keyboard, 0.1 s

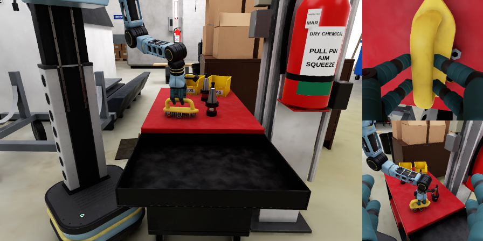R -207 -178 616, 48 18 86, 87 -7 -48, 112, tips 19 -66 131, 19 66 131, -19 66 131, -19 -66 131. L -9 266 971, 6 95 30, -20 30 -93, 19, tips 19 17 131, 19 -19 131, -19 -18 131, -19 17 131. Camera 1022, 0 35 94, 100 0 0

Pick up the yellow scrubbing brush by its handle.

L> a4 s15 x15
